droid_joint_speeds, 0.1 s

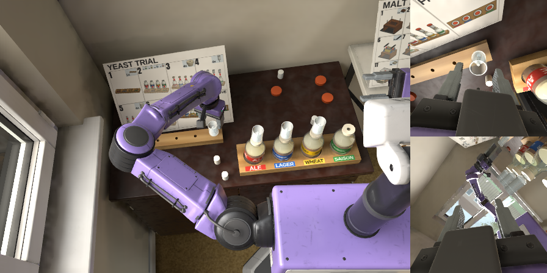R joints 123 52 26 99 59 -79 16, 491 -145 274, -1 100 0, -57 -1 -82, 57. L joints 127 57 34 105 -55 -75 31, 488 327 124, 0 0 -100, -42 -91 0, 55. Torso joints 746. Base. Camera -134 226 1193, 46 10 -88, 1 -99 -11

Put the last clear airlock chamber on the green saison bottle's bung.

[0.03, 0.01, -0.01, 0.01, -0.01, 0.00, 0.02, 0.40, -0.30, -0.02, 0.09, -0.07, -0.20, 0.18, -0.01, 0.42, -0.009, 0.000, 0.000, 0.00]
